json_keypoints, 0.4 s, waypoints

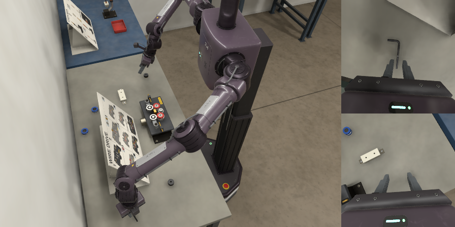R 402 -353 121, 43 -11 -90, -25 -97 0, 51. L 555 479 36, 0 0 -100, -92 -40 0, 24. Base. Camera 474 917 1224, -12 -62 -77, -98 20 0
{"right": {"points": [351.2, -339.7, 228.5, 411.1, -318.9, 120.7, 393.4, -387.1, 120.7]}, "left": {"points": [554.3, 479.2, 155.7, 534.8, 470.2, 35.6, 574.8, 487.6, 35.7]}, "base": [0.0, 0.0, 0.000]}

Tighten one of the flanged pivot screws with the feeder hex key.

{"right": {"points": [351.4, -339.6, 228.5, 411.3, -318.8, 120.7, 393.6, -387.1, 120.7]}, "left": {"points": [554.7, 481.2, 141.5, 535.2, 472.2, 21.5, 575.2, 489.6, 21.6]}, "base": [0.1, 0.0, 0.000]}
